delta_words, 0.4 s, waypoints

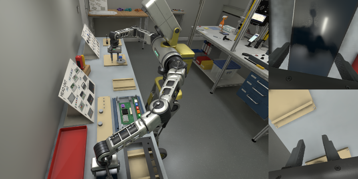R -139 613 1133, 0 100 0, -100 0 3, 40. L -97 764 276, 0 100 0, -98 0 -18, 99. Base. Camera 1645, 3 64 77, 100 -5 0

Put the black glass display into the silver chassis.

R tipaway 0 L up 7 tipaway 0 close 10 B500500500
